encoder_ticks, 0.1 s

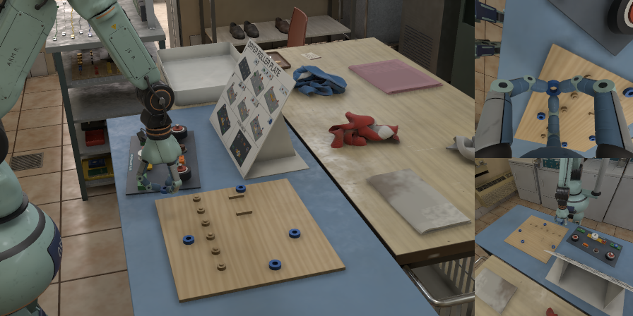R joints -11 25 127 -2 24 19, 375 77 927, 0 0 -100, 99 -10 0, 20, tips 0 -19 132, 15 8 133, -16 9 133. Torso joints 322. Base. Camera 260 -1212 1685, 20 86 -47, 97 -25 -4
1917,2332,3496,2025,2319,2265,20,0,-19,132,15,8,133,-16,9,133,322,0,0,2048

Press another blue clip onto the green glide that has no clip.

1853,2294,3498,2031,2357,2329,6,0,-13,129,7,4,128,-8,5,128,321,0,0,2048
